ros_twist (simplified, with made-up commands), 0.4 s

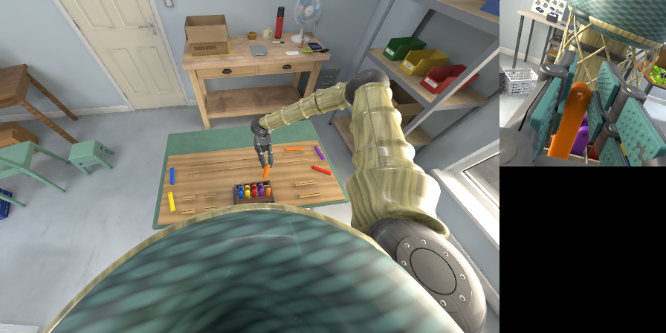R 519 -209 230, -99 13 0, 13 99 5, 21. Base. Head -15 57. Camera 119 -19 853, 53 -14 -83, -26 -97 0

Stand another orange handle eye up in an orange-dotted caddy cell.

twist: {linear: {x: -0.096, y: 0.009, z: -0.007}, angular: {x: 0.00, y: 0.00, z: 0.00}}
gripper: {position: 0.000}
cmd_vel: {linear: {x: 0.000, y: 0.000}, angular: {z: 0.000}}
head: {pan: 0.00, tilt: 0.00}
